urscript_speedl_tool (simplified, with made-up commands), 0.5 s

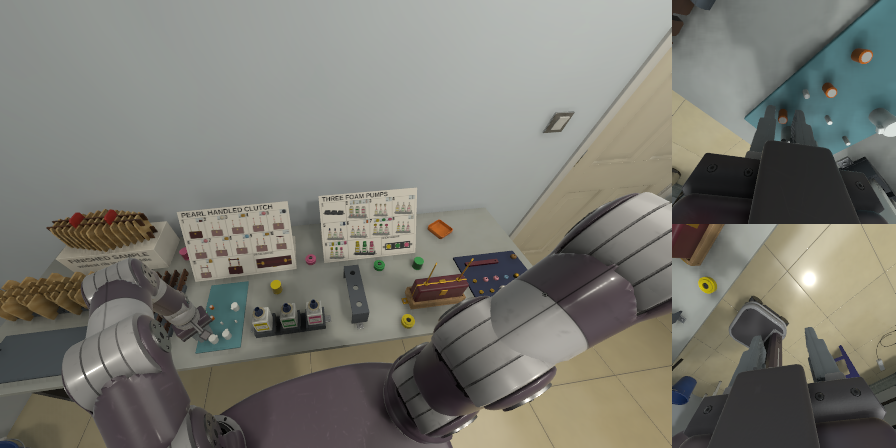R 436 612 204, 1 100 0, 90 0 -44, 53. L -456 882 310, 0 100 0, 70 0 71, 23. Base. Camera 914, 0 72 69, 100 0 0

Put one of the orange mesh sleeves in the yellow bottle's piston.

right: speedl(in_tool([0.000, 0.000, 0.000, 0.00, 0.00, 0.00]), a=5)
right: rq_move(112)
left: speedl(in_tool([0.000, 0.000, 0.001, 0.00, 0.00, 0.00]), a=5)
left: rq_move(230)
set_base([0.000, 0.000, 0.000])
